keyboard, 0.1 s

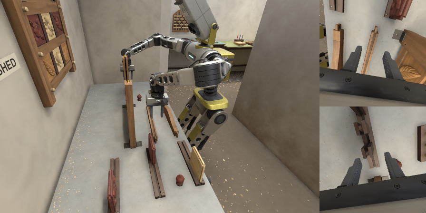R -249 524 1292, -2 99 16, 98 -1 21, 50. L -2 513 738, 0 100 0, -98 0 -21, 46. Base. Camera 695, 1 53 85, 100 -3 0

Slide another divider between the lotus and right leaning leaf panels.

R> a4 f2 w2
